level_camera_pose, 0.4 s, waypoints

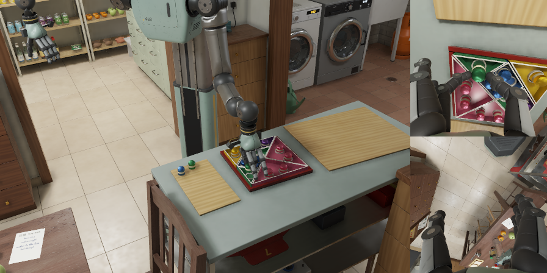R -734 564 1583, 0 100 0, 87 0 -49, 126, tips 0 -75 145, 23 74 147, 0 74 147, -23 74 147. L 122 921 1224, 2 100 -4, -41 4 91, 25, tips 0 22 145, 23 -89 139, 0 -20 146, -23 -87 141. Base. Camera 1817, -3 54 84, 100 6 0
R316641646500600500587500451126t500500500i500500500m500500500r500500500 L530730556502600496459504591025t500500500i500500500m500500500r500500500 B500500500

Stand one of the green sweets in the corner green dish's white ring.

L531735556502600496459505591010t500496499m500506499
